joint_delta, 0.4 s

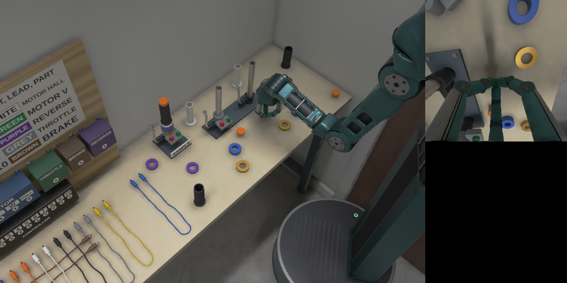R joints 27 8 99 -27 -77 -138, 411 -220 50, 0 0 -100, -34 94 0, 6, tips 0 -12 151, 10 6 152, -10 6 152. Torso joints 737. Base. Camera 357 827 1338, 14 -55 -82, -97 -24 -1

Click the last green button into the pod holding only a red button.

R649559451594550344507t500519489i475485480m525485481 B500500500
